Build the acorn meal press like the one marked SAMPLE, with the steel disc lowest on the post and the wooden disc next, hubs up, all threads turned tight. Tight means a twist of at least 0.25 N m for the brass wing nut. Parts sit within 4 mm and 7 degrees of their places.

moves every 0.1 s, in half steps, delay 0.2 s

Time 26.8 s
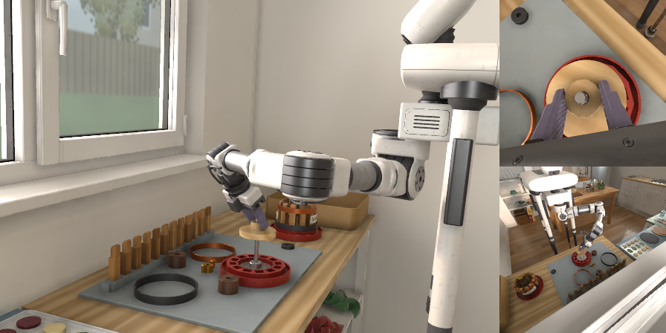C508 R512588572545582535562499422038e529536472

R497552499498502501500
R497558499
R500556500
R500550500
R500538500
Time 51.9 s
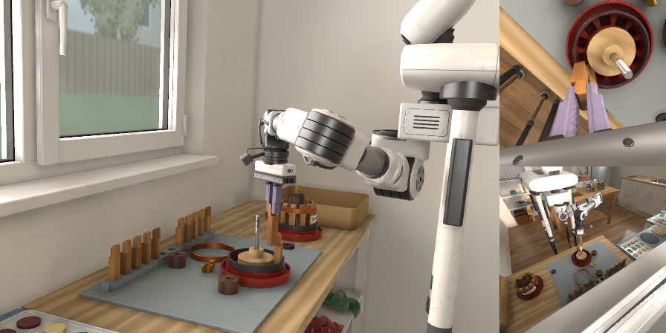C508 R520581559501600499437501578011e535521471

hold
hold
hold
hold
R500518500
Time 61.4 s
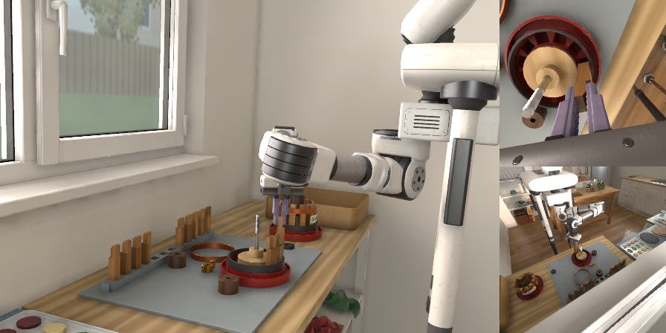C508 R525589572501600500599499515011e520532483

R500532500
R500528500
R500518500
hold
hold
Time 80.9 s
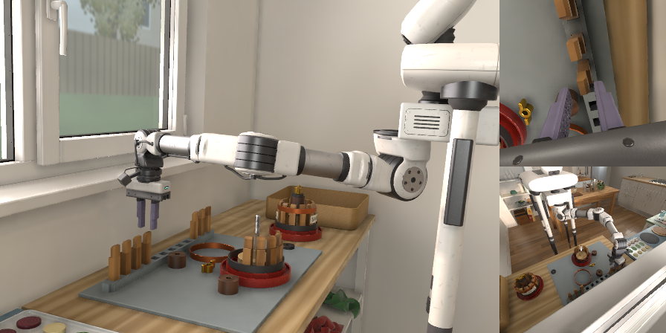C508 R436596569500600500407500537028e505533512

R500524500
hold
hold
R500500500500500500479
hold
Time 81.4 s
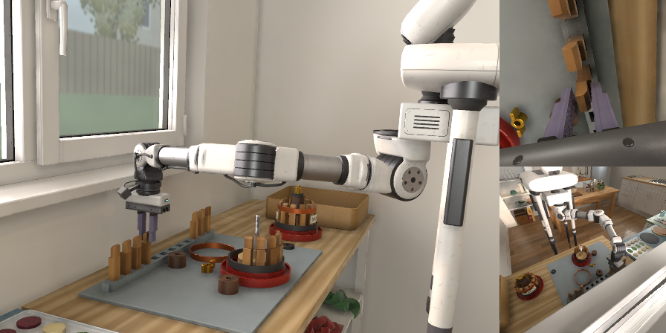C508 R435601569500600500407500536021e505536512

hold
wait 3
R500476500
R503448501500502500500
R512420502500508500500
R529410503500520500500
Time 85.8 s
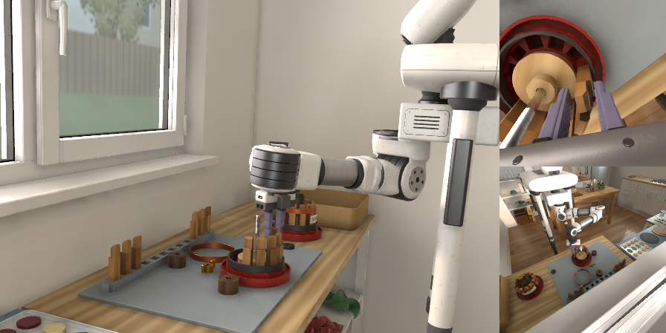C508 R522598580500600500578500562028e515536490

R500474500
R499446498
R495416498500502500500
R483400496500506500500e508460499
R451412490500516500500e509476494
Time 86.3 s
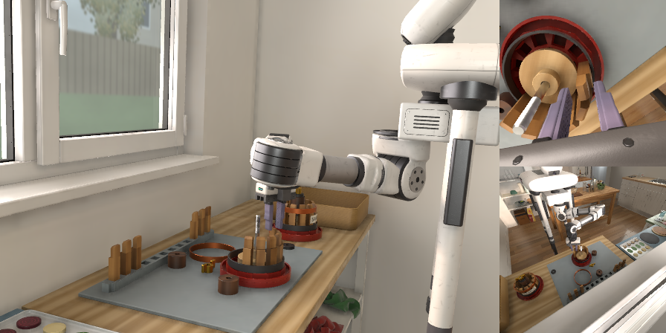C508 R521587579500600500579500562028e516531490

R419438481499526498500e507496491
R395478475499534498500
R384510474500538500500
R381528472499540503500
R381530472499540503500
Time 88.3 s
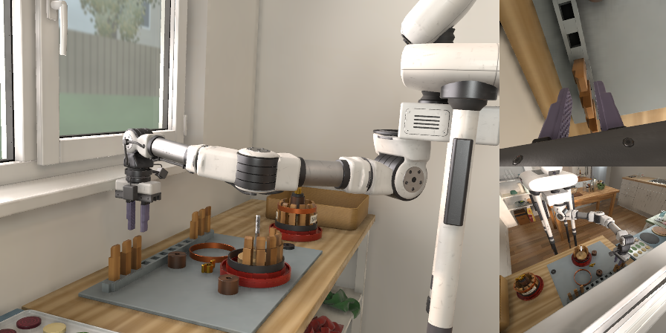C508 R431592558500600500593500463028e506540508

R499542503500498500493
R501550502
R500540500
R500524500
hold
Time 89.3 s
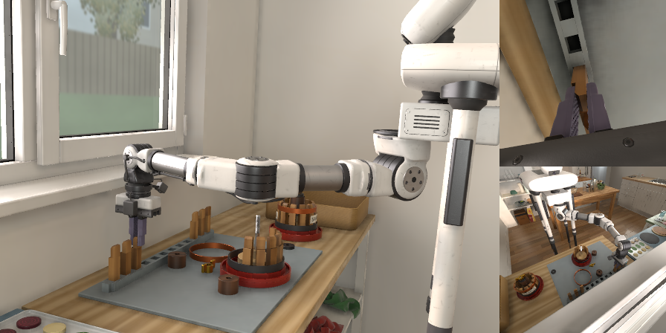C508 R431601558500600500593500463011e506545508

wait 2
R500474500
R506450500500502500500
R534436510500518500500
R567442521500536500500
R594458529500550500500e522492448
R612476532499560498500
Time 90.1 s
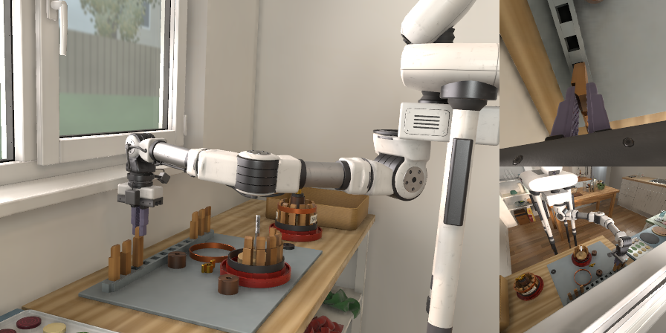C508 R436591560500600500589500455011e508539504

R620486536501564497500
R623488537501564497500
R623488537499564498500
R623488537499566498500
R623488537501566497500
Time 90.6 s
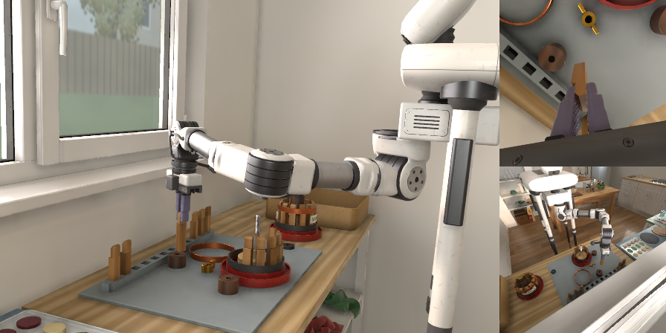C508 R466585569499600500553501415011e513539493

R621486538501566497500e506480493
R623488539499564498500e503464501
R623488537499564498500
R616492535501562497500
R601500531501554497500
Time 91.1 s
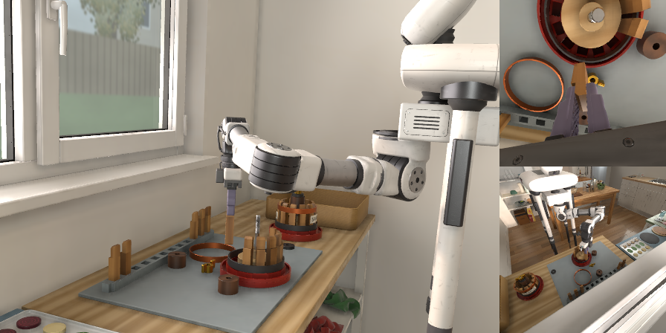C508 R498582578499600500496500400011e514534491

R567520521499536498500
R532534511499516498500
R510528504
R501510502502502499500
hold
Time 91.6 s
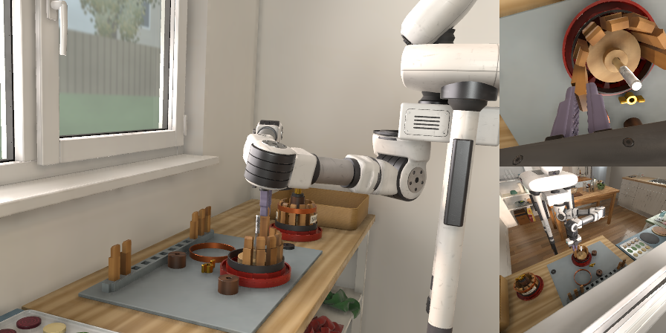C508 R516585584501600500464500407011e512536495

R500500500500500500500
R500504500
R500518500
R500534500498500501500
R500538500
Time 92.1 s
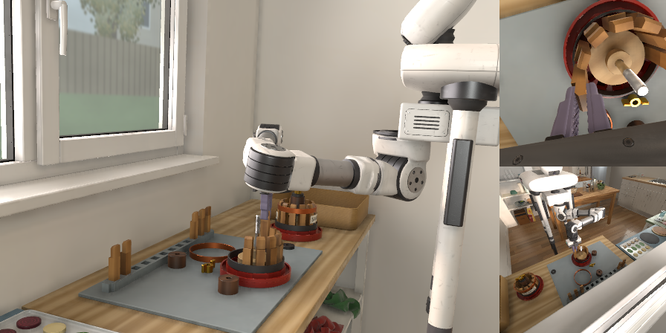C508 R516586584501600500463500407011e512537495

R500536500
R500532500
R500528500
R500518500
hold
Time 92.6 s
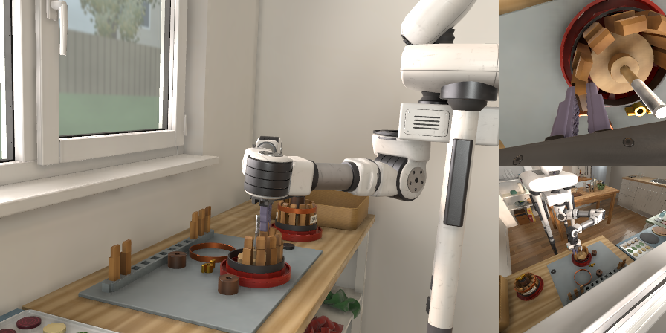C508 R516596584500600499463499407011e512541495

hold
R500502500501500502517
hold
R498502501500500500500
hold
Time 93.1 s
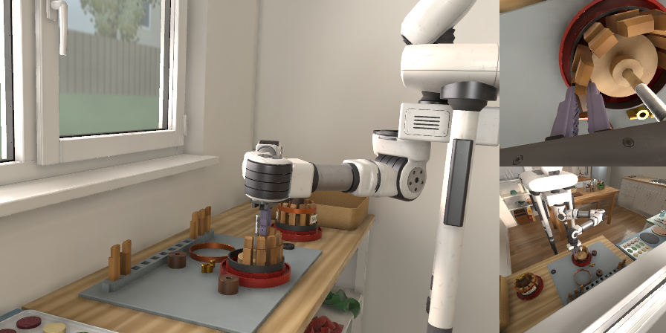C508 R516597584500600500463500407011e512542495

R500500500
hold
hold
hold
hold
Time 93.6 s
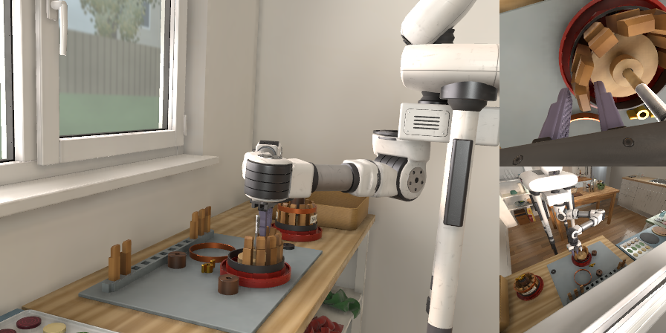C508 R516597584500600500463500407028e512542495

R500476500
R497452503500498500500
R478442520500482500500
R456450539500462500500
R432474562500444500500
R417498577500432500500
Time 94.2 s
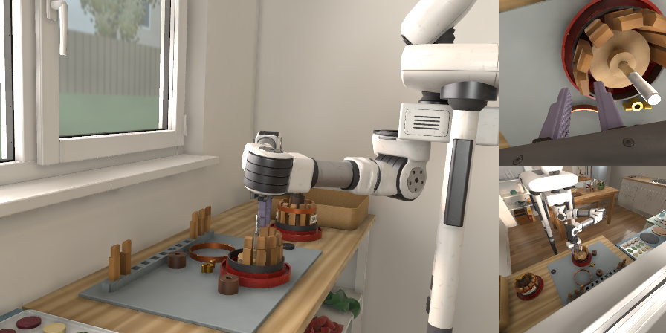C508 R513588587500600499472499404028e510536499

R410510582503428501500
R409512580503426501500
R409510580501426502500
R408512582501426502500
R408512582501424502500
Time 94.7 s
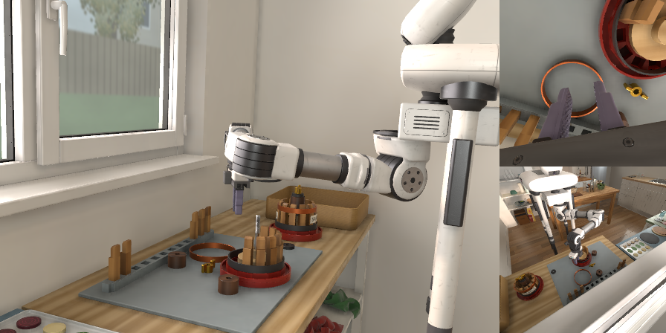C508 R490588606501600500534500406028e503533521

R409512580501426502500
R417510572501432502500
R427510564501440502500
R446508548501454502500
R463508532501470502500
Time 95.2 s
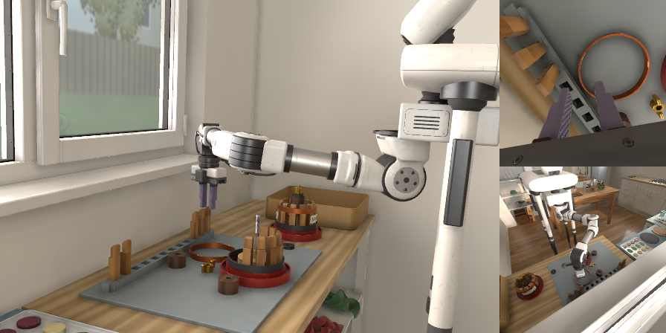C508 R467590627501600500584499446028e502534547

R480504515501486502500
R493502505
hold
hold
R500522500
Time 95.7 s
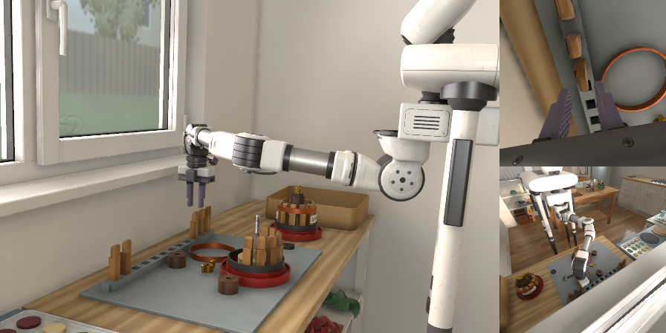C508 R460591633500600500593500463028e503535554

R500544500500500500493
R500550500
R500542500
R500524500
hold
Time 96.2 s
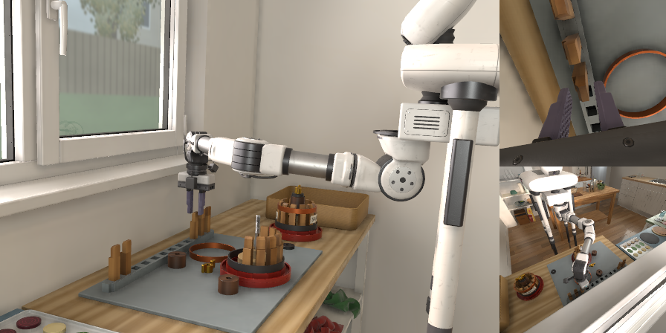C508 R460599633500600500593500463028e503540554

hold
R500498500500500500479
hold
R500500500
hold
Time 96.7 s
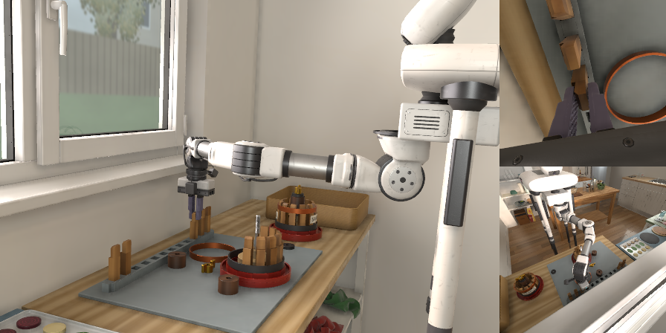C508 R460601633500600500593500463011e503540554

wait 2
R500476500
R503450497500498500500
R510422483500492500500
R519416462500484500500e497462454
R534436430500472500500
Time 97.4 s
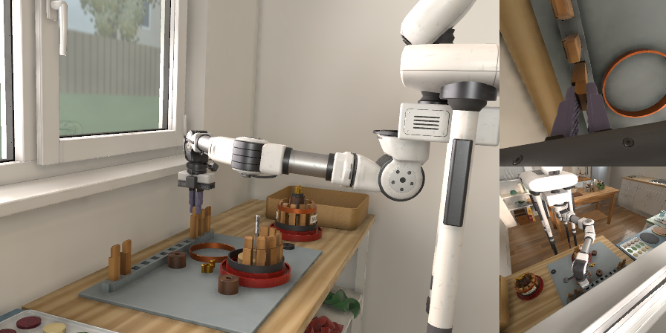C508 R461592632500600500594500465011e503535552

R549468407500462500500
R554488394500456500500
R555492391499456498500
R555494391499456498500
R556496393499454498500
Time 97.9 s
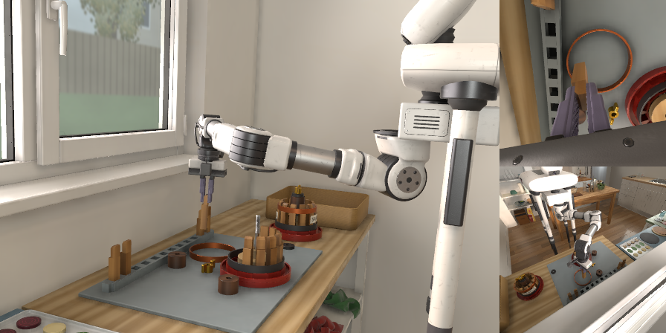C508 R473582608498600500600502498011e503529523

R556494393499454498500
R555494391499456498500
R557494391499456498500
R556496393501454497500
R552500399501456497500e565498405
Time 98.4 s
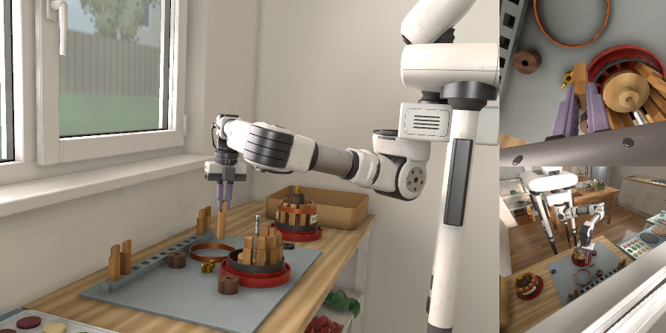C508 R489581579498600500592502538011e514525494

R546506410499462498500e563504416
R531522442500476500500
R513536473500490500500
R503528492
hold
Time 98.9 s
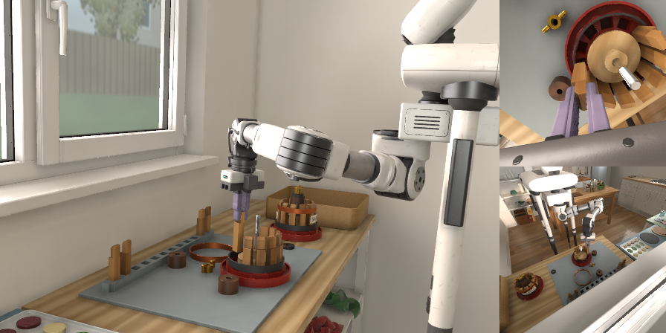C508 R499584561499600500579501562011e527527476

hold
hold
R498520501
R500538500499498498500
R501540502
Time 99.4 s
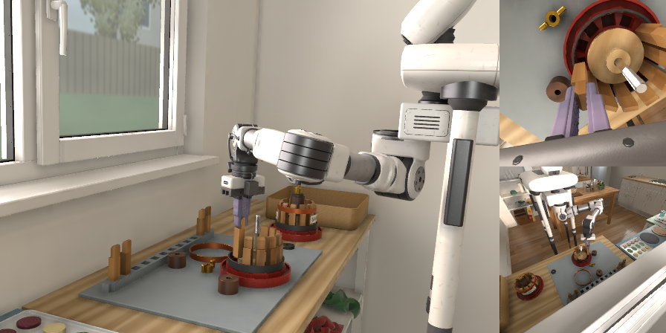C508 R499587561499600500579501562011e527528476

R500534500
R500532500
R500530500
R500518500
hold
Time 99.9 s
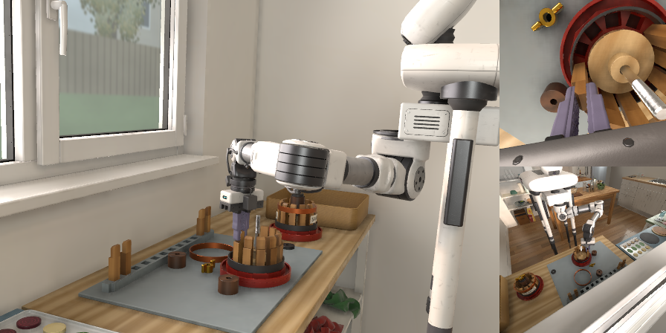C508 R499597561500600499578500562011e526532476

hold
R500500500500500500517
hold
hold
hold
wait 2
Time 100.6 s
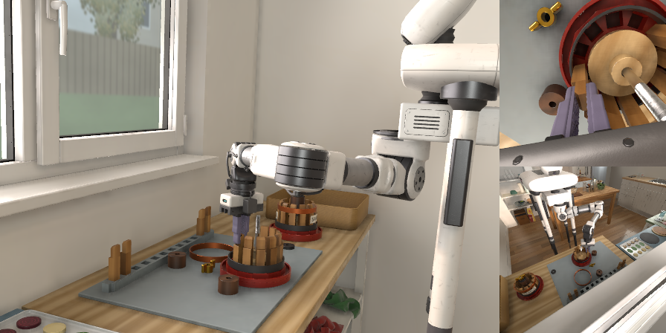C508 R499597561500600499578501562025e526533476

hold
hold
hold
R500476500
R498452505500502500500
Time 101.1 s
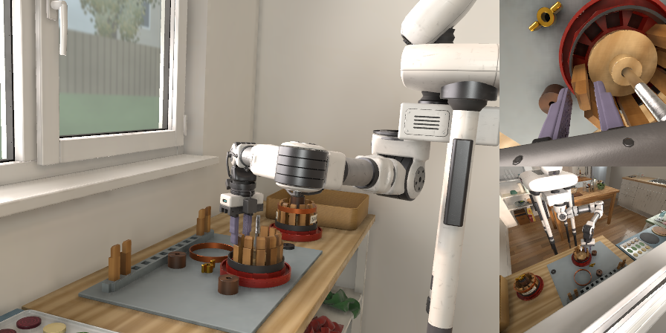C508 R499597561500600499578501562028e526533476

R489442530500512500500
R477448561500522500500
R464472588500532500500
R458496605500538500500
R455508613500540500500
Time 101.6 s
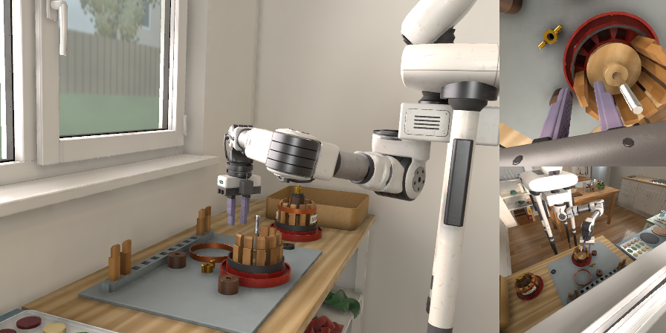C508 R494585572500600500586500550028e519527486

R455510613501540502500
R455510613503542501500
R455510613501542502500
R452510612501540502500
R453510614501540502500
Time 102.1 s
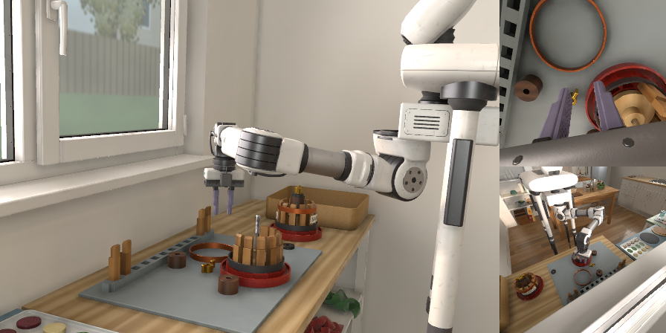C508 R482588602500600500599500515028e505530515

R455512613500542500500
R454510611501542502500
R455510607501538502500
R460510598501536502500
R470508575501528502500
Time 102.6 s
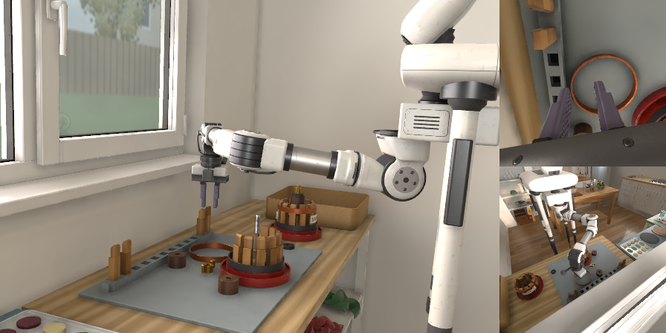C508 R470590632500600500598500478028e502534548

R477504550501518502500
R486502525501510502500
hold
hold
hold
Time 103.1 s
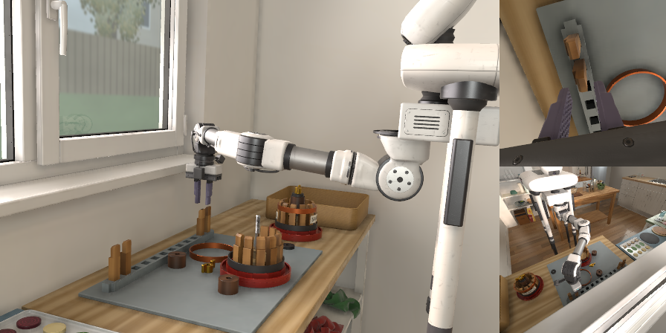C508 R465591644500600500593500463028e505535564

hold
R500522500
R497544499500498500493
R497552499
R500542500
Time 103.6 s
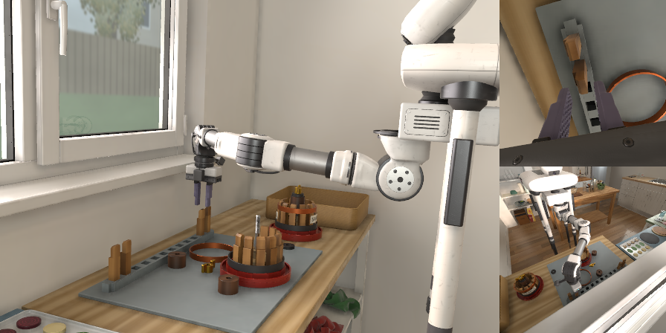C508 R465596644500600500593500463028e505538563

R500524500
hold
R500500500
R500498500500500500479
R500498500
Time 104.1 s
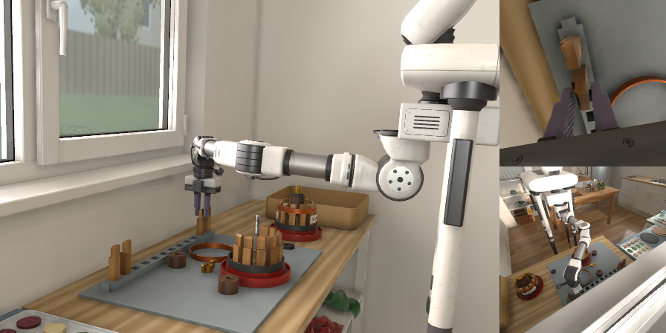C508 R465601643500600500593500464021e505540563

hold
hold
R500500500
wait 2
R500474500
R501444497
R510418481
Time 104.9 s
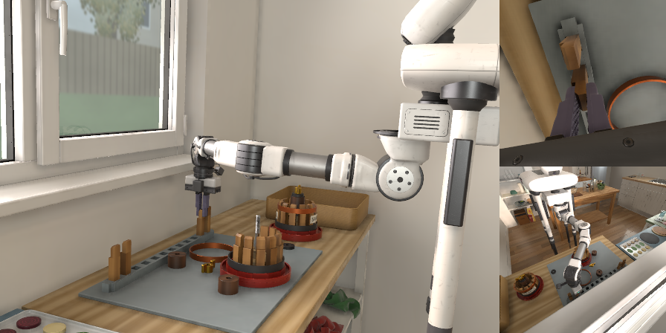C508 R465600643500600500593500464011e505539563

R520414459
R535438426
R547472397e484486375
R552490382
R555494381
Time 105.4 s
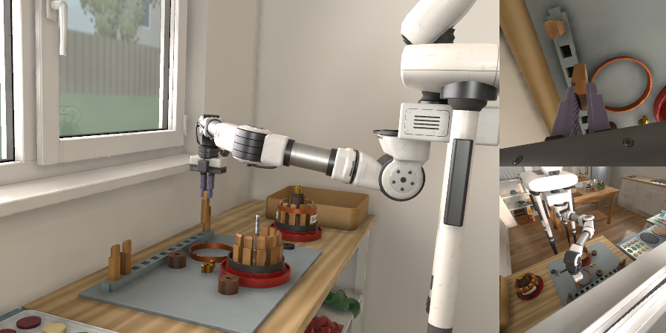C508 R472583629499600500593501464011e502530544

R555494381
R555494381
R555494381
R555494381
R554496383
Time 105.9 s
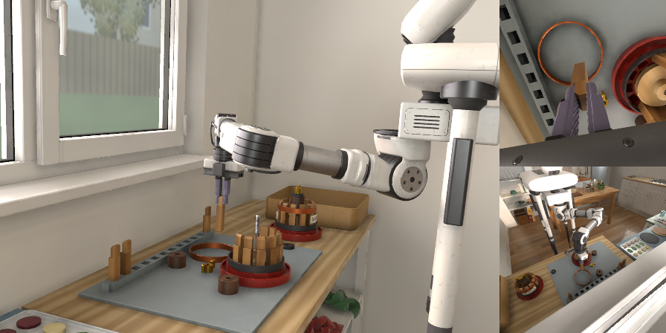C508 R486581597499600500593501464011e507528510

R550502394
R533522431
R516540470
R503532492
hold
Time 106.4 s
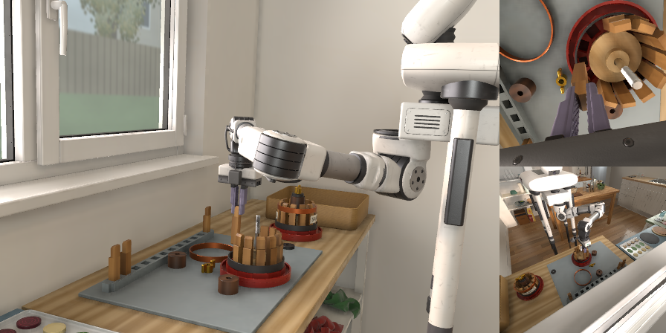C508 R497584576499600500593501464011e517531488

R500500500
hold
R500504500
R498520501500502500500
R498534501
